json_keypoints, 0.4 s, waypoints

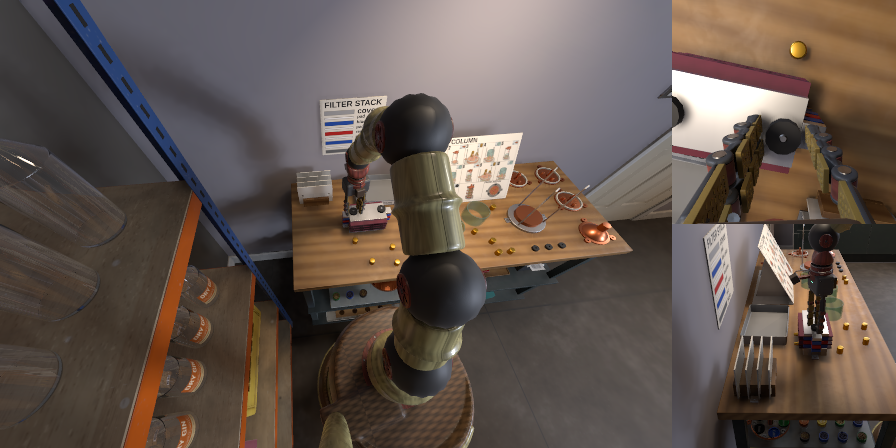R 594 -107 120, 0 0 -100, -3 100 0, 43. Base. Camera 45 166 924, 52 -19 -83, -34 -94 0
{"arm": {"points": [594.6, -107.0, 239.9, 595.2, -138.6, 119.9, 593.3, -75.8, 119.8]}, "base": [0.0, 0.0, 0.000]}

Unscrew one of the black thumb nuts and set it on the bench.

{"arm": {"points": [595.1, -107.2, 240.0, 595.2, -130.8, 120.0, 593.7, -84.0, 120.0]}}
